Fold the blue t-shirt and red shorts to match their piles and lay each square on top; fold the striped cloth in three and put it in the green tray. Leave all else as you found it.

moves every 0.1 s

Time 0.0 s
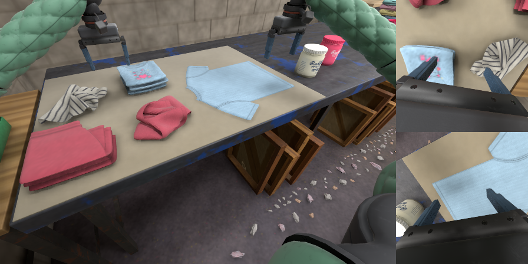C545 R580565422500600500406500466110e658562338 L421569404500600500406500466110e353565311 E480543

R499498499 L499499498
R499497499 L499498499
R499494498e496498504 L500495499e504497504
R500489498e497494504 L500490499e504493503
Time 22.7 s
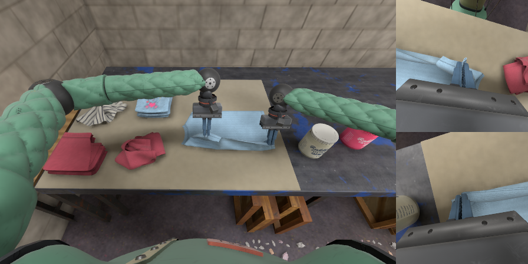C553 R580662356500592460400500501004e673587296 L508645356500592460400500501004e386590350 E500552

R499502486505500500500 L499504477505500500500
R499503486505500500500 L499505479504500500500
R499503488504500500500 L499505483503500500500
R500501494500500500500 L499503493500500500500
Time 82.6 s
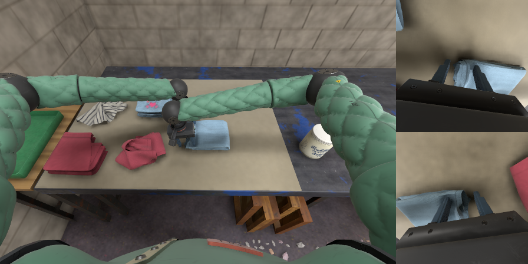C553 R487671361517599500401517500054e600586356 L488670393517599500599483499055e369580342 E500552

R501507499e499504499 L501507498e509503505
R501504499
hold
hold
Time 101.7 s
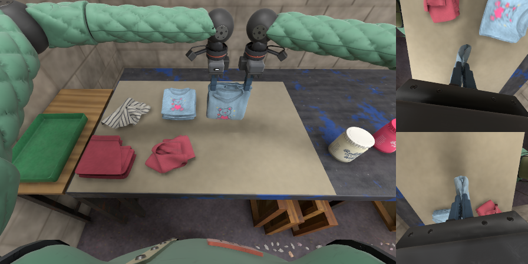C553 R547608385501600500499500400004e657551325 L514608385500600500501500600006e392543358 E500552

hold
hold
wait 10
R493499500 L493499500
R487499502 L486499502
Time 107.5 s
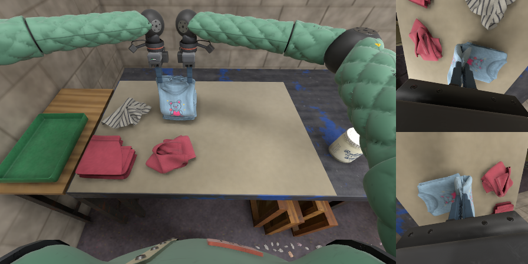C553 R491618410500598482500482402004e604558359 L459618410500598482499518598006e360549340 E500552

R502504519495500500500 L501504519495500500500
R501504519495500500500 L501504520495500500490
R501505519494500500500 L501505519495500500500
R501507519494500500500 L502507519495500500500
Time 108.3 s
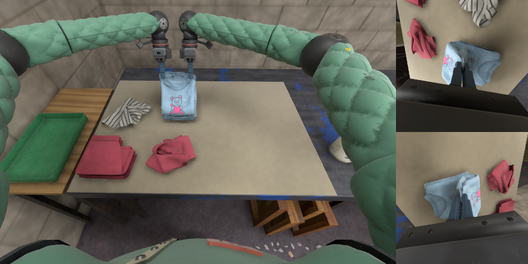C553 R492625427500594467500467406004e590563362 L459625427500595468500532595005e375555349 E500552

R501514517496500500500 L501514517496500500500
R501514516496499500500 L501514516496500501500
R501515515497499500500e467510504 L501515515497500501500e532512513
R501516514497500500500e467510503 L501516514497500500500e533513513
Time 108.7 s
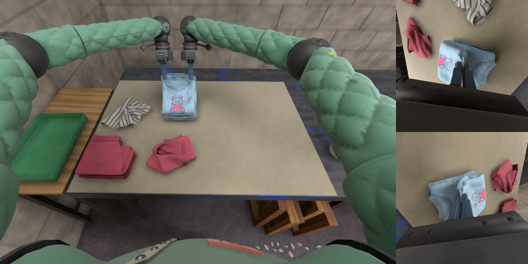C553 R492631433500593462500462407004e582567363 L459631433500593463500537593005e383559353 E500552

R501517512497500500500e465512502 L501516512497500500500
R502518511497500500500 L501517511497500500500
R502517510498500500500 L501517510498500500500
R501517509498500500500 L501517509498500501500
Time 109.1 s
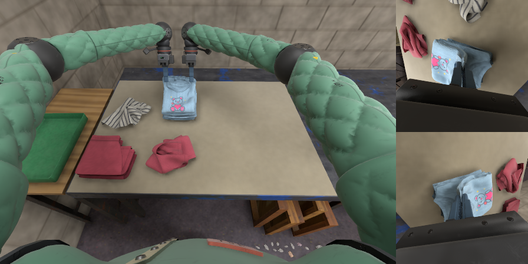C553 R492640439500591458500458409004e574571363 L459640439500591458500542591005e391563355 E500552

R501516507 L501516507
R501516506 L501516506
R502516505 L501515506
R501515504 L502515504
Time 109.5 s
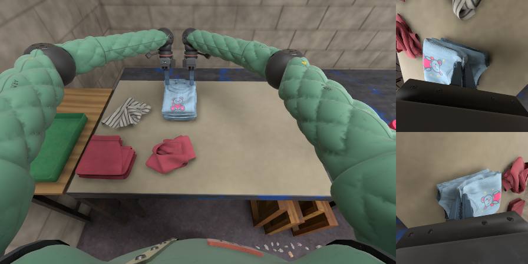C553 R492647442500590457500457410004e567575363 L460647442500591458500542591005e396567357 E500552

R501513503 L501514503
R501513501 L500513502
R501512500 L501510502e523511505
R501511500 L501510500e523510506
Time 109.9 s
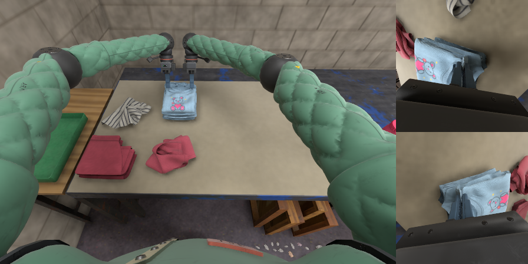C553 R492653443500591458500458409004e564578363 L460653443499591458500542591005e399570357 E500552

R501508500 L501509500
R501506499 L500507500
R502504499 L501504499
hold
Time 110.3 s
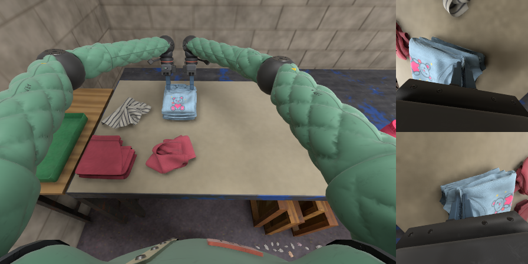C553 R492656444500591458500458409004e562579362 L460656444499591458500542591005e401572358 E500552

hold
R501499497
hold
hold
R502499500499500500500 L501500500499500500500
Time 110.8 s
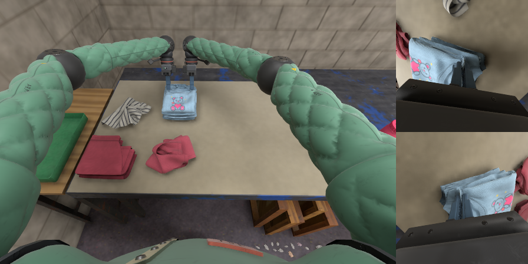C553 R492656444500591458500458409004e562579362 L460656444499591458500542591005e401572358 E500552

R501500501 L501500501498500500500
R501501502498500500500 L501501503497500500500
R501501502497500500500 L501500504497500500500
R502500502497500500500 L501500503
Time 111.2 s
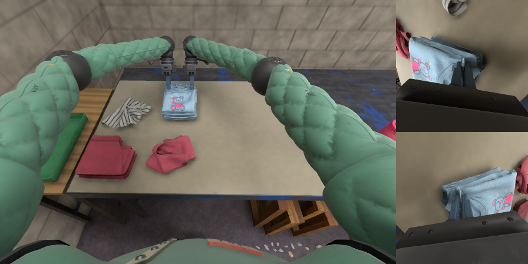C553 R492656445500589455500455411004e556580362 L460656445500589455500545589005e406574359 E500552

R502500500498500500500 L500500502499500500500
R502500499 L501500501
hold
L501499499500500501500
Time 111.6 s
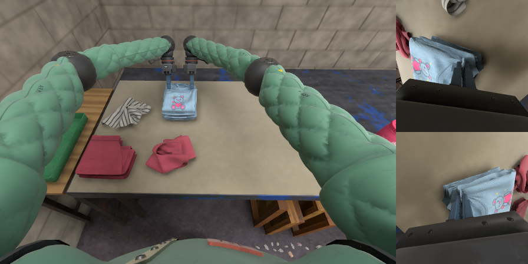C553 R492657447499588453500453412004e552580362 L460657446500588453500547588005e408574360 E500552

hold
hold
hold
hold
R502498494500500500516 L500499497501500500515
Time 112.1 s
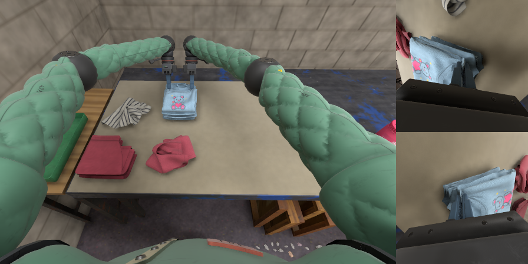C553 R492657447499588453500453412004e552580362 L460657446500588453500547588005e409574360 E500552

R502497493 L500498495
R502497492 L500497494
R502496493 L501495495
R502492498 L501490500
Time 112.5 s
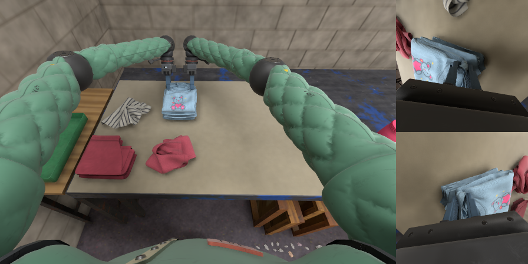C553 R492656445499588453500453412020e556580362 L460656445500588453500547588020e406574359 E500552

R501487504 L501486505
R501481506 L501482508
R502478506501500500500 L500479508
R502475505504500499500e477486501 L501475506503500500503e517492504
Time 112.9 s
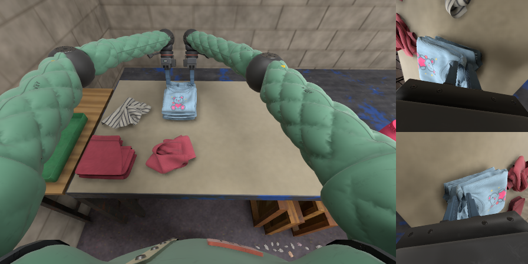C553 R492649449499588453500453412020e553577362 L460649449500589453500547589020e408571360 E500552

R502473502508500499505 L500473502507500500505e500487501
R504471500512500500500 L498471499512500500500e485484499
R506472497514500501508 L497472497514500500503
R506474494514500500500 L496474497514500500500
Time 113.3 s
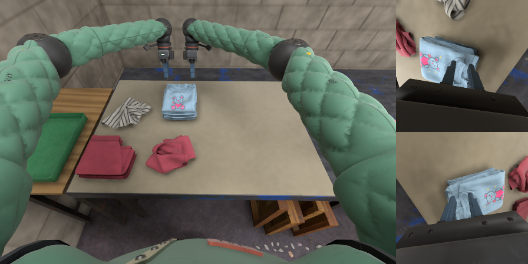C553 R494638449500595469500469405028e568568364 L458638449500595469500531595028e396562357 E500552

R506477492512501500500 L496477496512501500500
R506481491510501500500 L496480495510501500500
R506485492508500501500 L496485495508500500500
R504491494 L498490496
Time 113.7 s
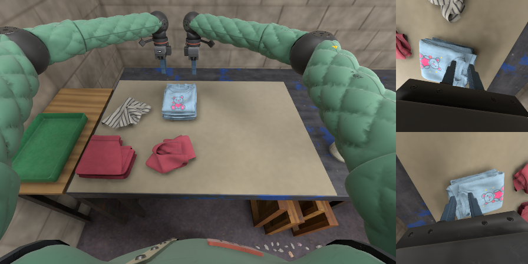C553 R495631446500598483499483402028e582562363 L456631448500598482501518598028e385556354 E500552

L501496497502500499503
L501499498
R501498499 L500499499500500500500
hold
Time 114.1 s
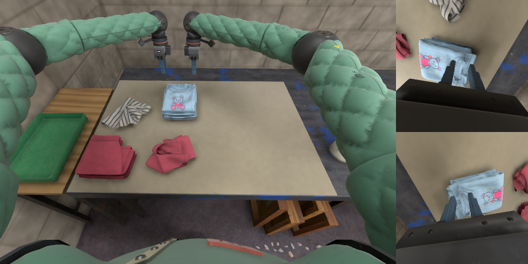C553 R495631446500598482500482402028e583562363 L456631447500599483501517599031e384556353 E500552

hold
hold
hold
R499502495501500500500 L503502494500500500497
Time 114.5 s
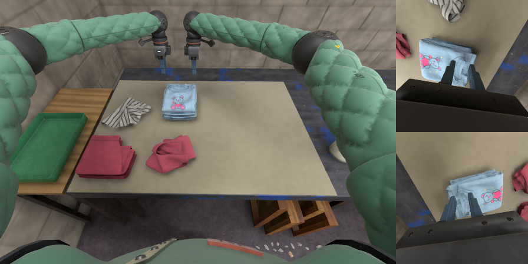C553 R495631446500598482500482402028e583562363 L456631447500599483501517599031e384556353 E500552

R497506491502500500496 L505506490501500500494
R495510488503500500500 L506510487502500500500
R493512487503501500492 L507512486503500500496e502508500
R492516486503500500500 L508515484504500500500
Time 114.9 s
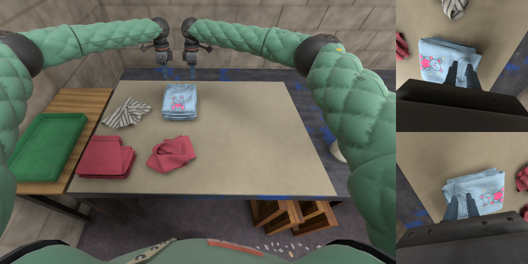C553 R493636441500599486499486401020e586564362 L459636442500599486501514599021e381558352 E500552

R493518486503500500496 L508517484504500500495
R494521486504500500500e494513500 L507520485504500500500
R496520488504500500500 L505521487504500500500
R498522490504500500500 L503522489504500500500
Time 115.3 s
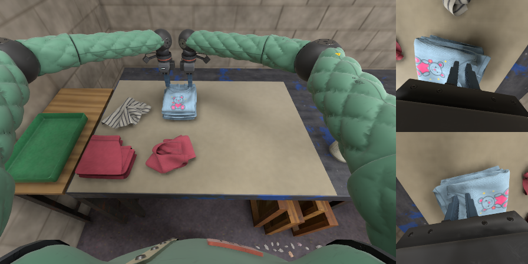C553 R490645437501600492499492400016e588567362 L461645437500600492501508600016e377561350 E500552

R499521493504500500500 L502521492504500500500e503513500
R501520495505500500500 L502520494505500500500e504510501
R501519495505500500497 L501519495505500500497e504512501
R501515496504500501500 L501515497504500500500
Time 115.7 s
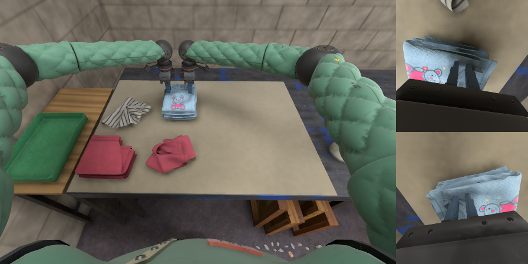C553 R490652435501600497499497400016e590571361 L461652435500600498501502600016e375563348 E500552

R501512498503500500500 L501512498503500500500
R501506501 L501506501
R500503503 L501502503
R501500505 L501499506
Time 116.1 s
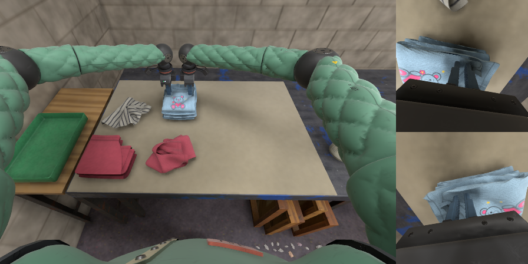C553 R490656436501600500499500400013e589573361 L461656436500600500501500600013e375565348 E500552

R501499507 L501499507
R502499508 L501499508
R501499508 L501499508
R502499507 L500499507
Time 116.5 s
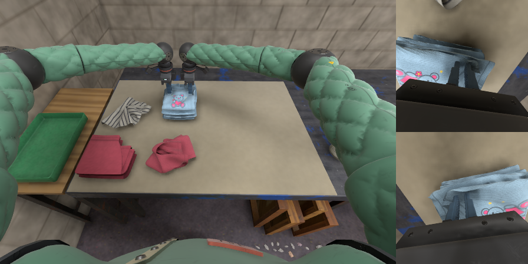C553 R490656439501600500499500400013e587573361 L461656439500600500501500600013e377566349 E500552

R501499505 L500499505
R501499503 L501499502
Re488504501
hold
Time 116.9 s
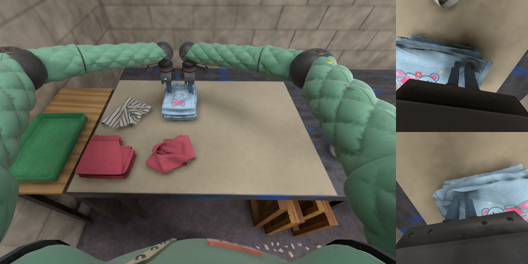C553 R490656441501600500499500400013e586574361 L461656441500600500501500600013e378567350 E500552

hold
hold
hold
R501490499 L501490499
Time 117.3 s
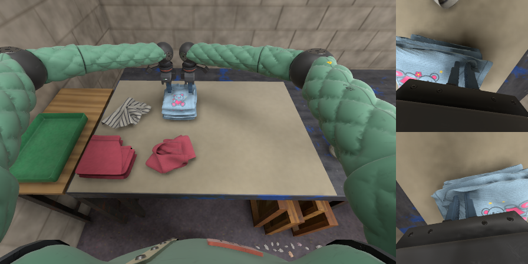C553 R490656441501600500499500400013e586573361 L461656441500600500501500600013e378566350 E500552

R501482499 L501481499
R502475499 L500474499
R502474498500500501503e495491502 L500473499500500500503e505492504
R502474498500502501500 L499474499500498500500
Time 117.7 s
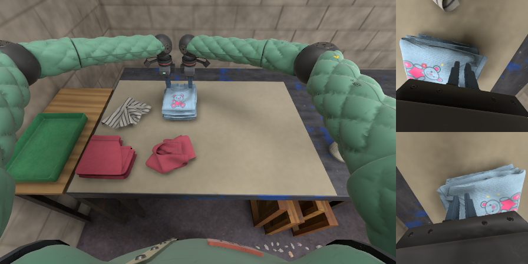C553 R490648441500600500499500400013e588569361 L461648441500600500501500600013e377562349 E500552

R503476497500505500505 L498477497500495500506
R503479492500509500500 L496478493500491500500
R503479488500512500504 L495479488500488500504
R503479480500515500500 L493479480500485500500
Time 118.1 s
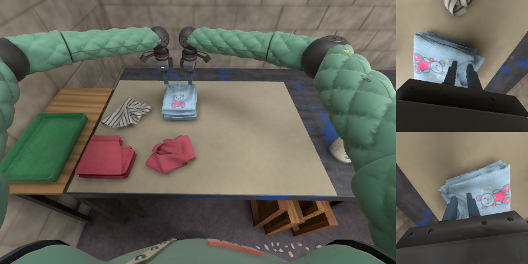C553 R491639437500600500485500401022e591565361 L459639438501600500487500599023e373558347 E500552

R504479474500515500504 L491480474500485500504e487493493
R505480467500516500500 L489480467500484500500e483492490
R505481461500517500505 L487481461499483500504e478492486
R505485457500517500500e516497496 L486485457499483500500
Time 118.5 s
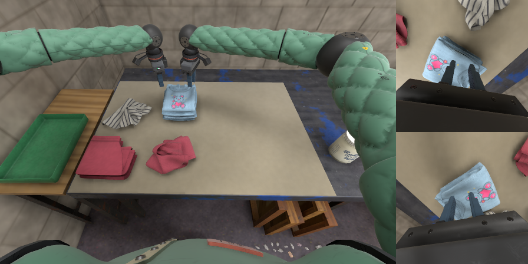C553 R493632424500600501462501407031e600560360 L454632424500600500464500593031e362553341 E500552

R505488454499518500504 L486487455499482500504
R504489456499518500500 L488489456500482500500
R504495455499519500500 L488495455499481500500
R503497455500519500500e512505495 L489497455499481500500
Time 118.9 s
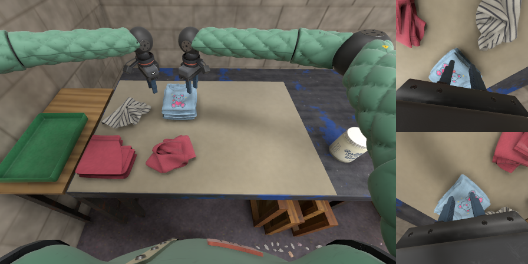C553 R494628406500600501439501420035e609559357 L448628406501600500441500581035e350551331 E500552

R503499456500519500504e512504495 L490498456499481500505
R503499456499519500500e509505496 L491499456499481500500
R503500455499519500500e509506496 L491500455499481500500
R503499456499518501500e508505496 L491498456500482500500
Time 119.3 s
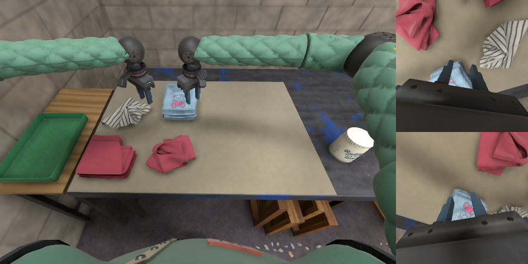C553 R495628388501600501420501440039e615559355 L444628389501600500421500562040e340552322 E500552

R502499456500518501504 L492499456500482500504
R503499456500517500500 L493499457499483500500
R502499456499517500500 L493499457499483500500e487501483
R502499458499516500500 L493498458499484500500
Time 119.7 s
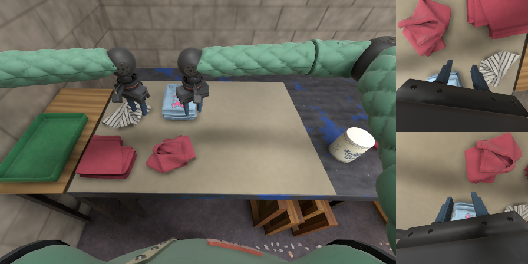C553 R495629373500600501409500458043e619561353 L441629374500600500410500543044e332552313 E500552

R502498459499516500504 L494498459500484500503
R502499460500515500500e501505499 L495499460499485501500
R502499462500514500500 L495499462499486500500
R502499464500513500500 L496499464500488500500
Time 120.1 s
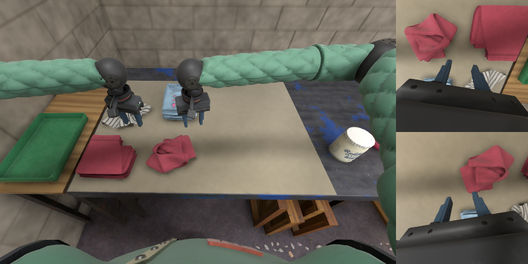C553 R496628355500600501402500481047e621562352 L438628356501600500402500520047e326553304 E500552

R501499467499512500500 L496499467500489500500e492502486
R501499470499510500500 L497499470499489500500e493501488
R501499473500509500503 L497499472499490500503e494500489
R501499476500508500500 L498499476500492500500
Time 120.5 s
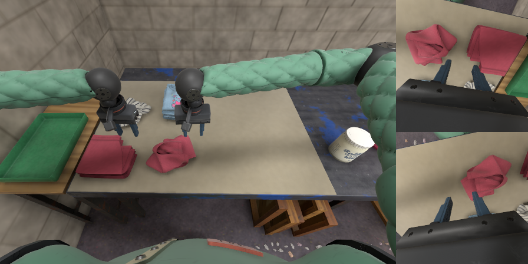C553 R496628344500600500400500496047e621564352 L436628344500600500400500506050e322553297 E500552

R501499479500507500500 L499498479500493500500
R501498488500504500500 L500498487
R501499495
hold
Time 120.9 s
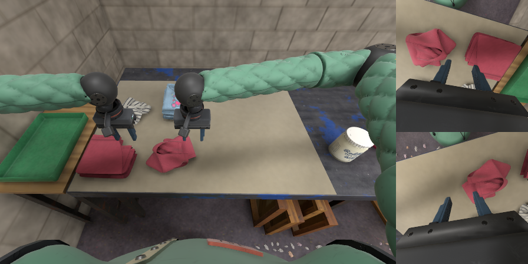C553 R496628340500600500400500501050e621565353 L436628340501600500400501501050e320553295 E500552

hold
hold
hold
R502503499500499502500
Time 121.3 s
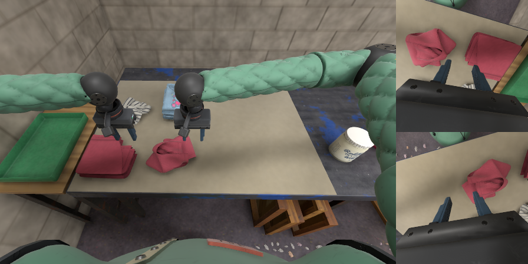C553 R496628340500600500400500501050e620565352 L436628340501600500400501501050e320553294 E500552

R504508500499497504500
R507513501499495506500
R508516502499495508500
R509519503498494509500e523515484
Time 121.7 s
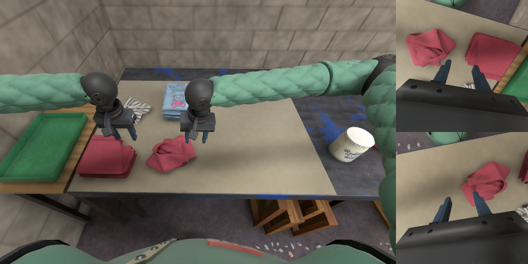C553 R498635341491600498401491494050e627570348 L436628340501600500400501501050e320553295 E500552

R508521503498493510500
R508523504498492511500
R510525503498492511500
R511525504499492511500
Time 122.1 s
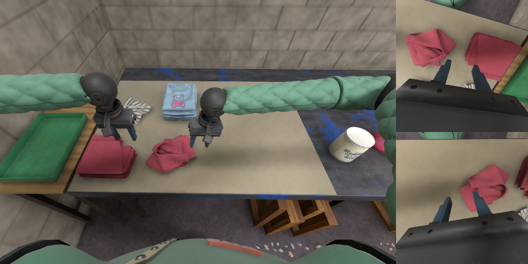C553 R501645343477597493404476484050e638578340 L436628340501600500400501501050e320553294 E500552

R510524504499492511500
R509524504498492511500
R509522503498493511500
R508519503499494510500
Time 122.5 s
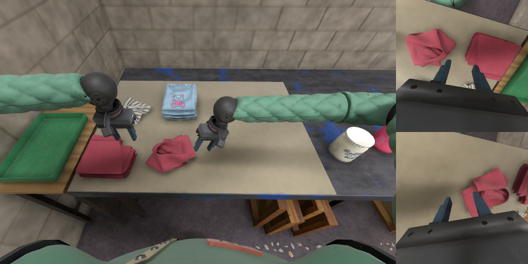C553 R505655345464592488411462475050e647585331 L435628340501600500400501501050e320553294 E500552

R508517503499494508500e511509487
R506514502499495506500
R505511501499496505500
R503507500
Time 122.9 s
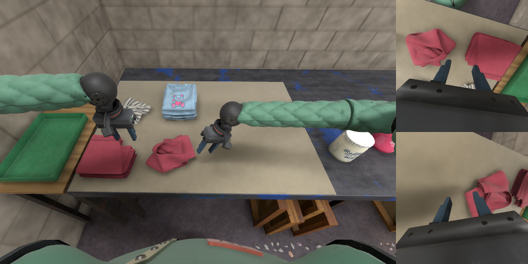C553 R507661346457589484417454469050e651588326 L435628340501600500400501501050e320554294 E500552

hold
R501499499500500501500
hold
hold
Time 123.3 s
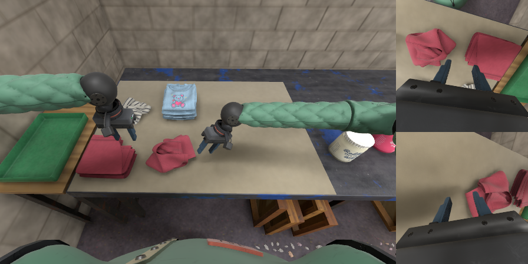C553 R507661346456588483417453469050e652589325 L435628340501600500400501501050e320554294 E500552

R498500502501500498500
R495502505502500496497
R493503508502500494500
R492505509502500493500
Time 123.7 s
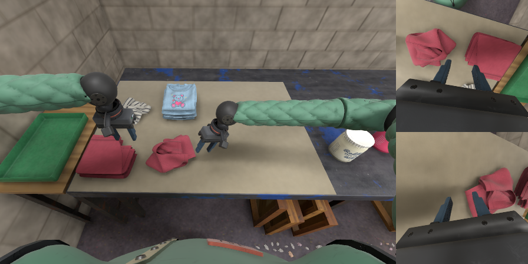C553 R505662349462591485415459468047e648589329 L435628340501600500400501501050e320554294 E500552

R491506510503500492500
R490508508504500492500
R491509507504500491500
R491510504504500491500
